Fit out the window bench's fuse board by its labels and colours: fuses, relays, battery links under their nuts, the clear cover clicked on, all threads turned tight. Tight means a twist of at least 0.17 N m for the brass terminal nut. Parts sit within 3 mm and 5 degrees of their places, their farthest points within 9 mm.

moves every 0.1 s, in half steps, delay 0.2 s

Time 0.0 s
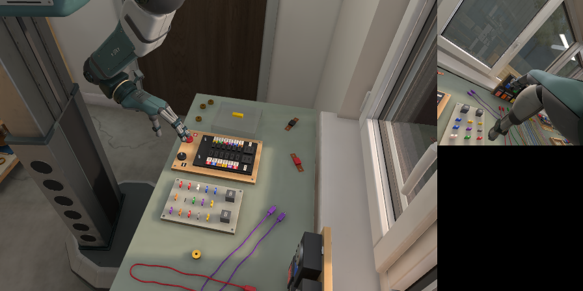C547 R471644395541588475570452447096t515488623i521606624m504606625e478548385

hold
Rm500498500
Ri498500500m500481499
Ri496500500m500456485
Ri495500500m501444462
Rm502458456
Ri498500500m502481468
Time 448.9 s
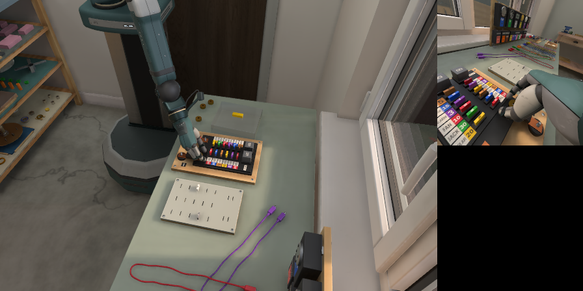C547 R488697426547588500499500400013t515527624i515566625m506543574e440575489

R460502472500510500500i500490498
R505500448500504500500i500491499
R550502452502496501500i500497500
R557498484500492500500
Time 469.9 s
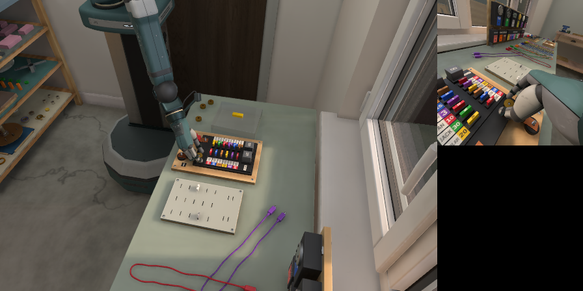C547 R486698424547588499497500400013t515527624i515566625m506544574e439575489

R490504544500498500500i500498500
R486506553502498501500i501492499
R482508556502498501500i501483498
R481510544i500471497
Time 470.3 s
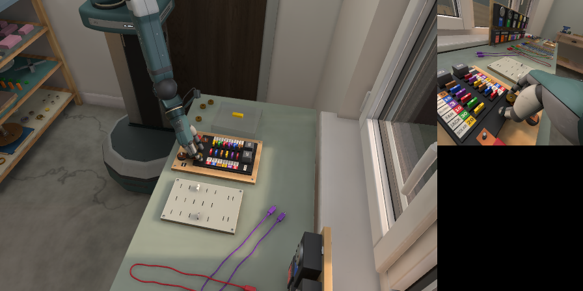C547 R486698429548588499498499400020t515527624i515580627m506544574e439573490

R481510529i499459496
R480508522i500450495
R480508522505502502500i501444492
Ri502440489
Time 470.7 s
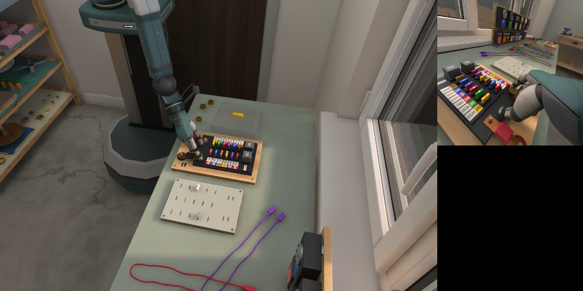C547 R485698434548588498500498400029t515527624i518599625m506544574e440572491

Ri503436487
Ri505437487
hold
hold
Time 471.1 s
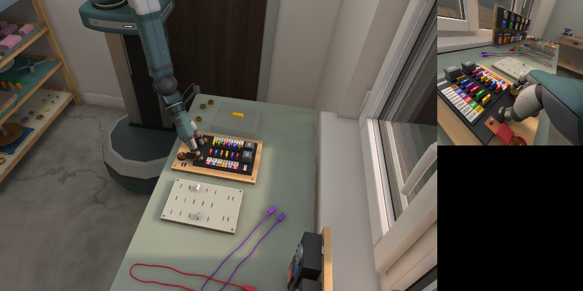C547 R486698434548588499501498400029t515527624i515598625m506544574e440572491

hold
R464510517505506502500
R458510512
R455510517
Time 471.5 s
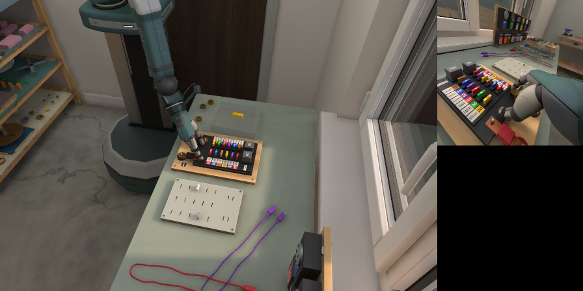C547 R487698434548588498501498400029t515527624i514598624m506544574e440572491

R454508526
R454508526506508501500
hold
R454508521
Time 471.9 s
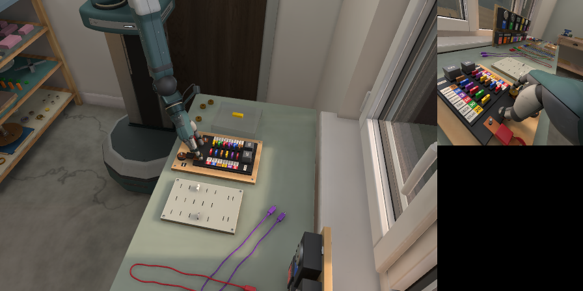C547 R486698434548588498501497400029t515527624i516597624m506544574e440571491

hold
hold
hold
R455508517
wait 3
R449508521
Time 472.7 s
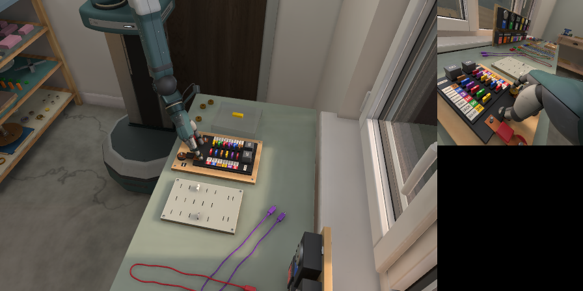C547 R486698434548588498501498400030t515527624i516600624m506544574e440571491

R444506523
R442506523i505435488
R439508519506510501500
R454516506508510501500
R469518495
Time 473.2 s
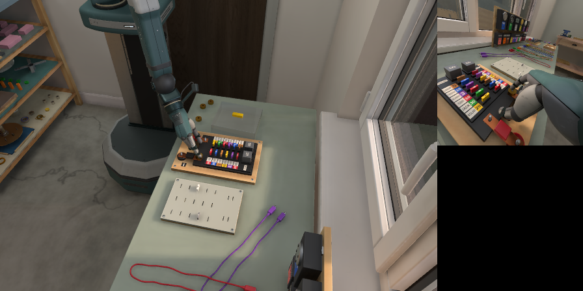C547 R483697435548588497500497400029t515527624i513598624m506544574e439570491

R470518493510508502500
R471512492510508502500
R475496487
R477476483509506504500
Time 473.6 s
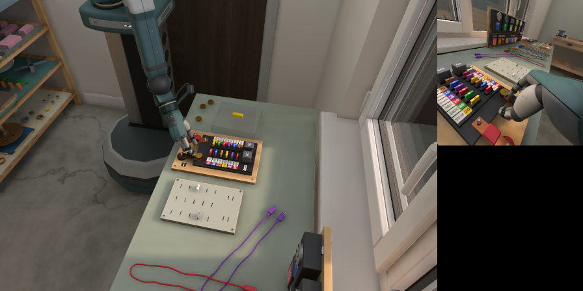C547 R480696432549587495497496400016t515527624i514574626m506543574e437570490

R475456482506506501500
R483448475503506499500i496512506
R491466481502504501500i495526512
R491478490i495526511
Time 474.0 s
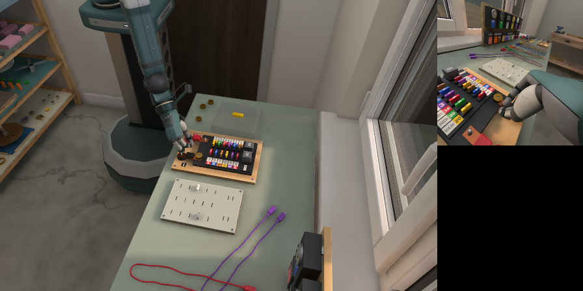C547 R477691428547588496493499400000t515527624i520537613m506543574e434567490

R493488497i498515504
hold
Ri500503500
hold
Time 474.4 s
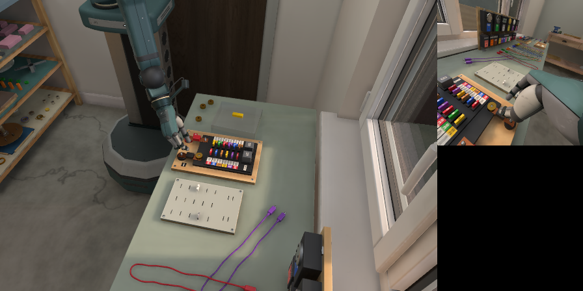C547 R475686425547588496491500400011t515527624i515563625m506544574e432562491

R499498502t500495500i500506500
R499498513
R498500530500498500500
R497498557499494502500
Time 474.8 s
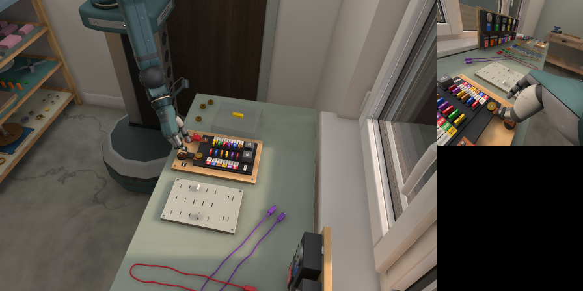C547 R475686426547588496491500400016t515525624i516568625m506544574e432562491

R494496583501490503500
R493496600501488503500
R494498604501488503500
R495498607501486503500
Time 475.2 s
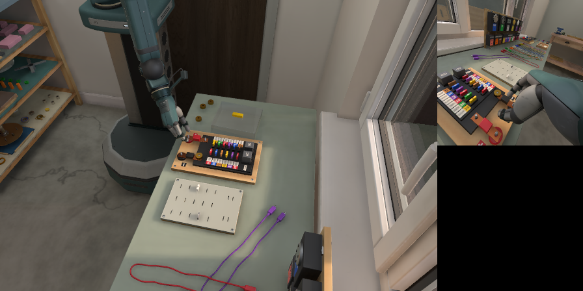C547 R474685439546589498496500400020t515522624i516571625m506544574e433558494

R495498605500486504500
R495498601501484503500
R497498592501486503500
R497498571501488503500
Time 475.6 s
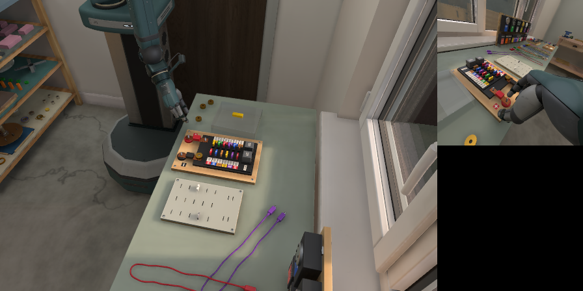C547 R472685462544590503507500400020t515522624i516571625m506544574e436553500

R500500546
R501500522500496500500
R503500508
hold
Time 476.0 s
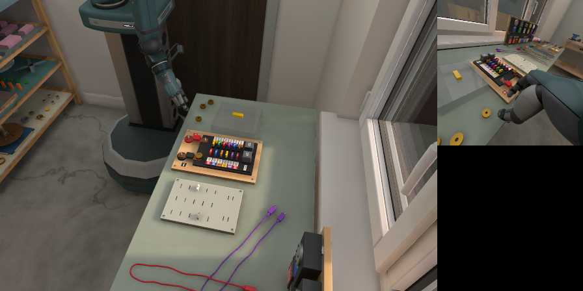C547 R471685475542591506513500401020t515522624i516571625m506544574e439551504

hold
R508510501
R518524504500496500500
R532548507500492500500
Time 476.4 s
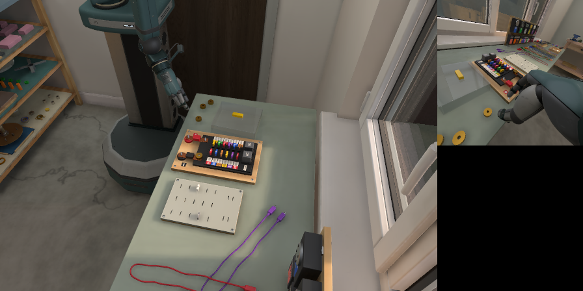C547 R472685475542591506514500401020t515522624i516571625m506544574e439551504

R542564510500490500500
R537568510500492500500
R524560506500494500500
R509544504
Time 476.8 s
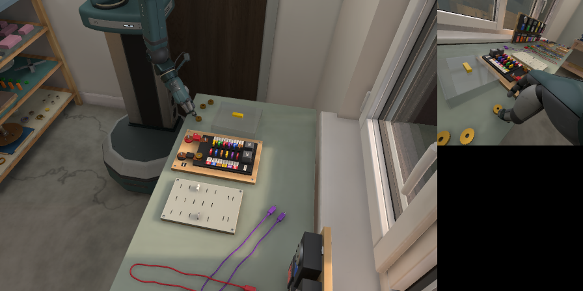C547 R479696477541591508520500402020t515522624i516571625m506544574e446560502

R504528502
R500514500
hold
hold
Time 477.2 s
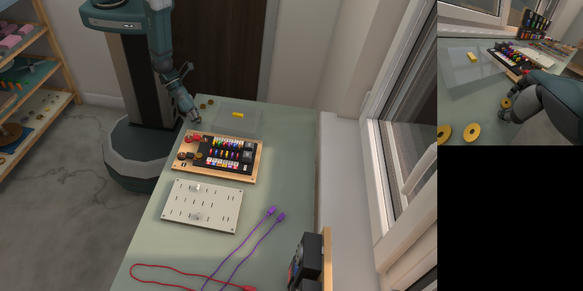C547 R481704478541591509522500402020t515522624i516571625m506544574e450570500

hold
Rt500505500i500497500
R499498502
Rt500505500
Rt500504500i500497500
Rt500504500
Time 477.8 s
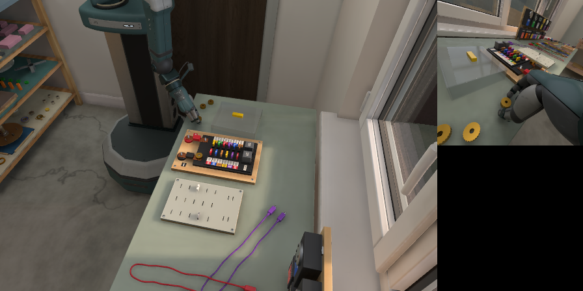C547 R481705478541591509522500402016t515525624i516569625m506543574e450570500

Rt500504500i500497500
R500500500t499504500i499497500
Ri499497500
Rt500501500i500496500
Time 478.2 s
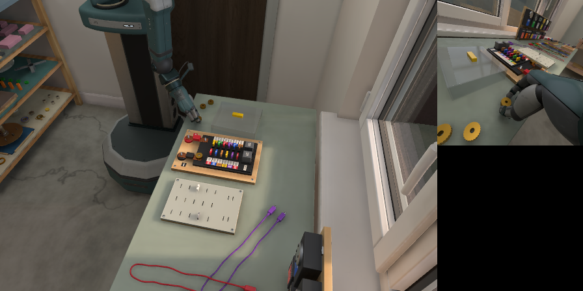C547 R481704478541591509522500402010t515530624i516567625m506543574e451570500

Rt501502499i501498499
Rt501506498i501495498m500500498
Rt501511497i501492498m500500497
Rt501510497i501492498m500500497
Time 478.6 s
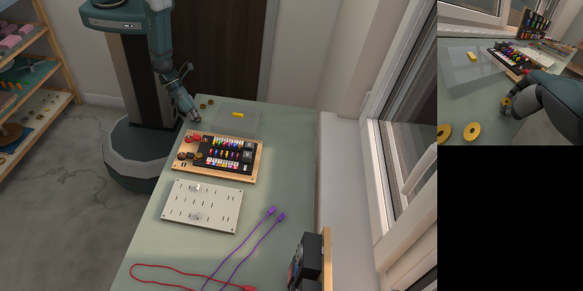C547 R481704478541591509522500402008t515531624i516565625m506543574e451570500

Rm500500497
Ri501491498m500500497
R500498500m500500497
R500490500m500500497
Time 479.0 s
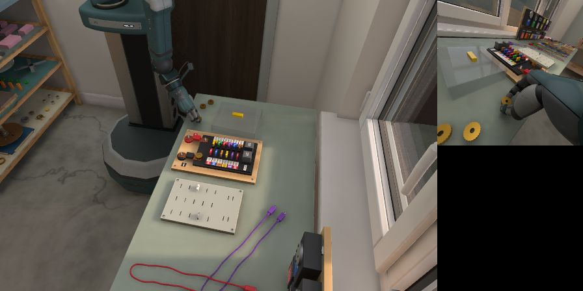C547 R481705478541591509522500402006t515533624i516565625m506544571e451570500

R500478500
R500456500m500500497
R502438495
R508438466500504500500m500500497
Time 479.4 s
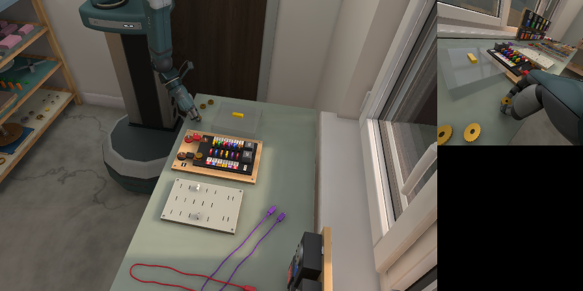C547 R481702478541591509522500402006t515533624i516565625m506544567e450568500

R516450435500508500500
R520472410500510500500
R522490400500510500500m500501499
R521500402500510500500
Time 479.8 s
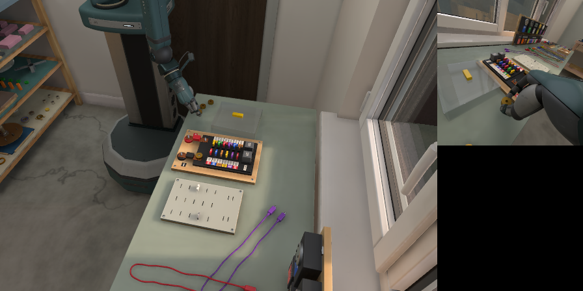C547 R483690471542591508519500402006t515533624i516565625m506544564e445557503

R518500410500508500500
R512500433500506500500
R506498457
R501500478
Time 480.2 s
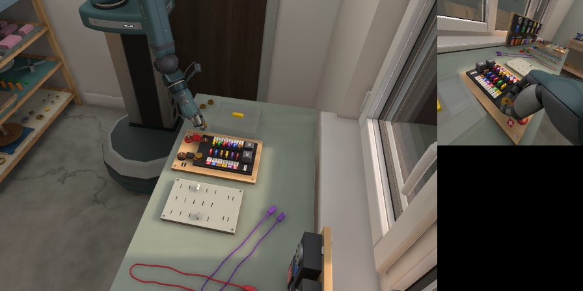C547 R488689450542591506512501401006t515533624i516565625m506545563e442560499

hold
R498500499
hold
hold
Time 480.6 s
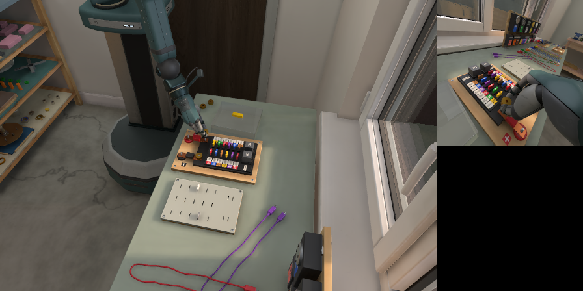C547 R489689445542591505510500401006t515533624i516565625m506545563e441561497

R499510502500500500500
R501522503
R501524503
R499520502
hold
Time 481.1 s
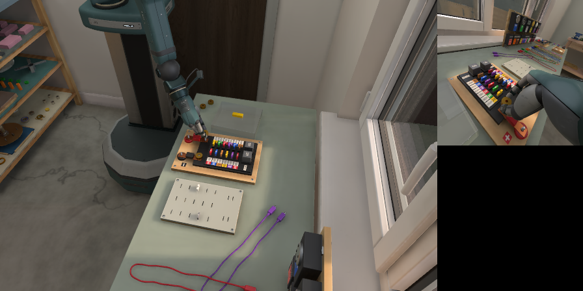C547 R489692445542591505511500401006t515533624i516565625m506545563e442563497

hold
R500500500t500507498i501490497
hold
hold
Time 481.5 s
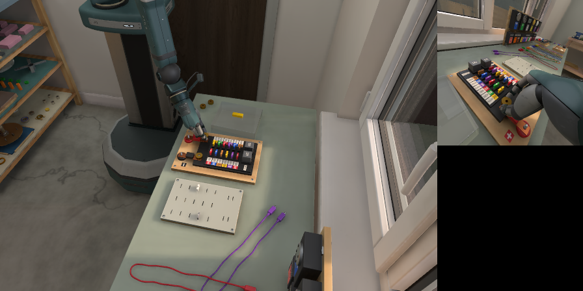C547 R489694445542591505511500401006t515533624i516565625m506545563e442565496

R500504500
R500506500
R500508500
R500508500
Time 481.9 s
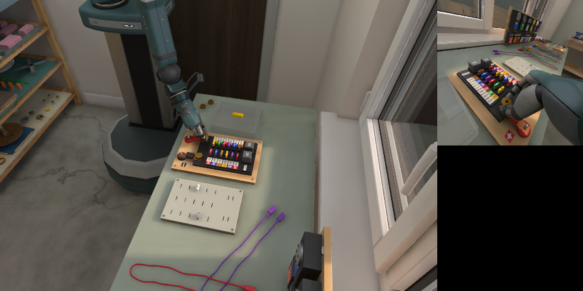C547 R489695445542591505511500401007t515533624i515564625m506545563e443566496

R500508500
R500508500
R500506500
hold
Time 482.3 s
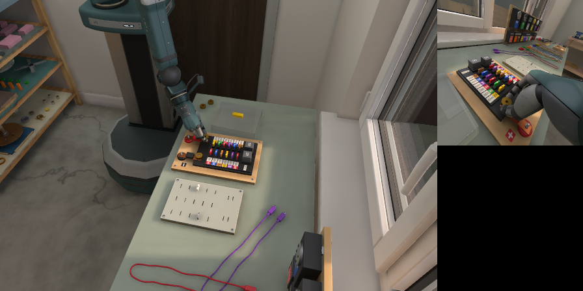C547 R489696445542591505511500401007t515533624i515564625m506545563e443567495

hold
Rt501504499i501496499
Rt500501500i500500501
R500502500500504496500t500499500i500501500
R498504499500510489500t500499500i500501500
R496504500501514483500
